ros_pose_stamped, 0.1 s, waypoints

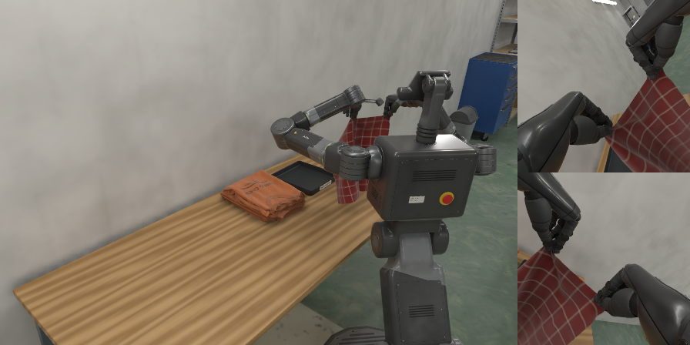R 488 -83 455, 43 10 -90, 84 32 43, 0, tips 14 48 123, 24 48 125, 3 51 126, -13 47 121, -28 49 109. L 488 67 453, 42 -10 -90, -84 34 -43, 0, tips 16 -43 125, 22 -53 127, 4 -50 126, -13 -47 121, -28 -49 109. Base. Camera -1167 677 992, 90 -11 -43, -11 -99 2
right_pose: {position: {x: 0.4876, y: -0.0825, z: 0.4550}, orientation: {x: 0.557, y: 0.800, z: 0.167, w: 0.151}}
right_gripper: {position: 0.0000}
right_thumb: {thumb_x: 0.0142, thumb_y: 0.0478, thumb_z: 0.1235}
right_index: {index_x: 0.0235, index_y: 0.0479, index_z: 0.1249}
right_middle: {middle_x: 0.0027, middle_y: 0.0512, middle_z: 0.1264}
right_ring: {ring_x: -0.0125, ring_y: 0.0470, ring_z: 0.1211}
right_little: {little_x: -0.0279, little_y: 0.0487, little_z: 0.1093}
left_pose: {position: {x: 0.4884, y: 0.0672, z: 0.4533}, orientation: {x: -0.552, y: 0.804, z: -0.164, w: 0.146}}
left_gripper: {position: 0.0000}
left_thumb: {thumb_x: 0.0162, thumb_y: -0.0428, thumb_z: 0.1254}
left_index: {index_x: 0.0225, index_y: -0.0531, index_z: 0.1265}
left_middle: {middle_x: 0.0039, middle_y: -0.0497, middle_z: 0.1256}
left_ring: {ring_x: -0.0125, ring_y: -0.0468, ring_z: 0.1215}
left_little: {little_x: -0.0278, little_y: -0.0489, little_z: 0.1090}
base: {forward: 0.0000, left: 0.0000, turn_left: 0.000}

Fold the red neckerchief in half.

right_pose: {position: {x: 0.4877, y: -0.0806, z: 0.4550}, orientation: {x: 0.557, y: 0.800, z: 0.167, w: 0.151}}
right_gripper: {position: 0.0006}
right_thumb: {thumb_x: 0.0170, thumb_y: 0.0622, thumb_z: 0.1175}
right_index: {index_x: 0.0201, index_y: 0.0375, index_z: 0.1212}
right_middle: {middle_x: 0.0042, middle_y: 0.0435, middle_z: 0.1225}
right_ring: {ring_x: -0.0125, ring_y: 0.0478, ring_z: 0.1211}
right_little: {little_x: -0.0278, little_y: 0.0487, little_z: 0.1093}
left_pose: {position: {x: 0.4879, y: 0.0678, z: 0.4527}, orientation: {x: -0.552, y: 0.804, z: -0.164, w: 0.147}}
left_gripper: {position: 0.0010}
left_thumb: {thumb_x: 0.0170, thumb_y: -0.0637, thumb_z: 0.1173}
left_index: {index_x: 0.0200, index_y: -0.0383, index_z: 0.1206}
left_middle: {middle_x: 0.0045, middle_y: -0.0439, middle_z: 0.1227}
left_ring: {ring_x: -0.0125, ring_y: -0.0470, ring_z: 0.1211}
left_little: {little_x: -0.0277, little_y: -0.0488, little_z: 0.1090}
base: {forward: -0.0075, left: -0.0111, turn_left: 0.059}
